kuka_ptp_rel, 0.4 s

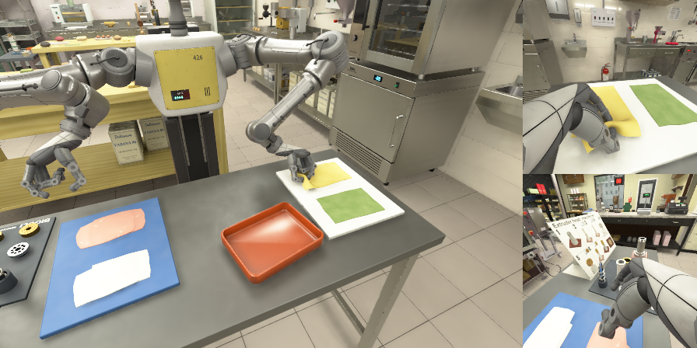R joints 45 82 -35 130 -136 107 -34, 542 -408 161, 58 3 -81, 5 -100 0, 24, tips 15 23 123, 17 79 123, 6 47 81, -11 43 71. L joints 90 47 -110 115 -128 99 17, 567 264 17, 59 6 -80, 3 -100 -5, 3, tips 17 -36 122, 19 -63 124, 7 -47 80, -11 -44 72. Torso joints 690. Base. Camera 1183 -170 550, -76 33 -57, 40 91 -1

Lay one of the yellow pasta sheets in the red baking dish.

R: GRIP(23.9)
L: PTP_REL {A1 0.05, A2 0.40, A3 -0.12, A4 0.08, A5 -0.16, A6 -0.22, A7 -0.21}
L: GRIP(0.0)
L: SET_thumb({thumb_x 1.1, thumb_y -6.2, thumb_z 0.1})
L: SET_index({index_x 0.7, index_y 5.6, index_z -0.5})
